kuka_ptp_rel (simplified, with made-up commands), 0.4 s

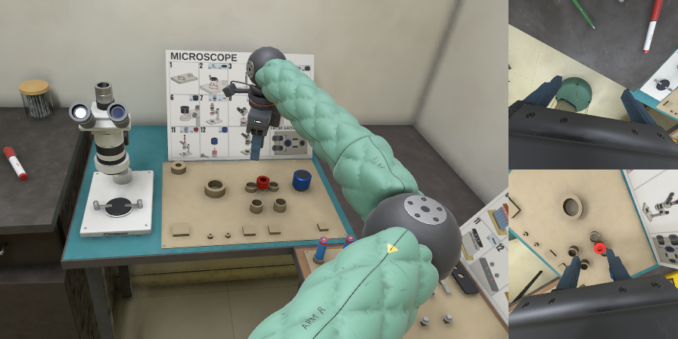R joints 93 44 -90 72 91 -92 -55, 955 -385 131, 0 0 -100, 99 -12 0, 48. L joints 91 53 -72 117 -81 106 -85, 671 237 255, 0 0 -100, 50 -87 0, 110. Torso joints 558. Camera 117 -381 680, 81 0 -59, 7 -99 10

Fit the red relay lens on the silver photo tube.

R: PTP_REL {A1 -3.26, A2 0.09, A3 -1.34, A4 -2.73, A5 -0.83, A6 4.32, A7 -7.74}
